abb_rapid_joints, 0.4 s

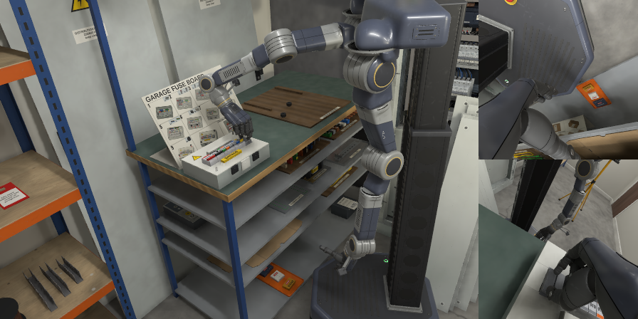R joints -28 87 126 38 -107 -102 -153, 491 -68 945, -5 -9 -99, -85 52 0, 11, tips 15 27 124, 16 62 124, 7 44 65, -10 41 59, -21 41 53. L joints 37 -10 2 17 70 -37 47, 170 93 512, 73 -58 -37, 49 6 87, 96, tips 15 12 123, 21 -106 124, 4 -106 125, -13 -107 122, -28 -104 102. Torso joints 660. Base. Camera 163 1231 1616, 23 -84 -50, -97 -21 -10
T_ROB_R: MoveAbsJ [-27.7,87.2,126.2,37.8,-106.8,-102.1,-152.8], vmax, fine, tool0;
T_ROB_R: g_MoveTo 11.4;
T_ROB_R: Set_thumb [15.0,26.6,124.0];
T_ROB_R: Set_index [15.7,62.2,124.2];
T_ROB_R: Set_middle [6.7,43.8,65.0];
T_ROB_R: Set_ring [-10.2,40.9,58.6];
T_ROB_R: Set_little [-21.4,40.6,53.2];
T_ROB_L: MoveAbsJ [37.3,-9.6,2.1,17.1,70.4,-36.9,47.1], vmax, fine, tool0;
T_ROB_L: g_MoveTo 96.0;
T_ROB_L: Set_thumb [15.1,12.0,123.1];
T_ROB_L: Set_index [21.1,-105.7,124.2];
T_ROB_L: Set_middle [4.0,-106.2,125.3];
T_ROB_L: Set_ring [-12.5,-106.9,121.6];
T_ROB_L: Set_little [-28.1,-104.4,102.2];
Set_torso [660.3];
Set_base [0.0,0.0,0.0];

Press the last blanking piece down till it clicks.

T_ROB_R: MoveAbsJ [-28.6,88.5,125.4,39.6,-106.7,-102.5,-153.6], vmax, fine, tool0;
T_ROB_R: g_MoveTo 1.1;
T_ROB_R: Set_thumb [15.3,35.6,122.5];
T_ROB_R: Set_index [15.7,58.0,123.3];
T_ROB_R: Set_middle [6.7,44.8,64.5];
T_ROB_R: Set_ring [-10.1,42.3,57.2];
T_ROB_R: Set_little [-20.7,40.6,53.0];
T_ROB_L: MoveAbsJ [37.2,-9.9,2.2,17.5,70.3,-37.0,47.2], vmax, fine, tool0;
Set_base [0.1,0.0,0.0];
